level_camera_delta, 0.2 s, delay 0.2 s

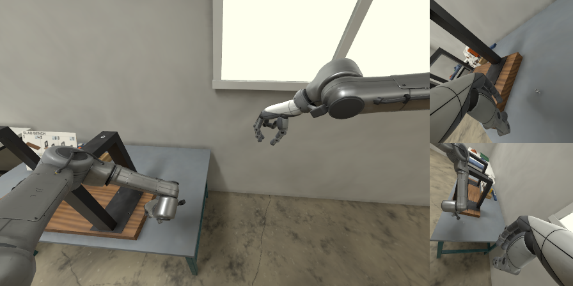R 179 289 397, -1 100 1, -78 -1 62, 24, tips 15 30 134, 25 71 135, 7 71 135, -11 43 71. L -297 736 345, -19 97 -12, 74 7 -67, 11, tips 16 -31 123, 18 -70 124, 7 -47 80, -11 -43 71. Base. Head -2 37. Camera 1490, 0 61 79, 100 0 0

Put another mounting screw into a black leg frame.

R570428473499500499501t500500500i500501500m500501500r500500500 L523522550500493499501t500501500i500501500m500499500r500500500 B500500500
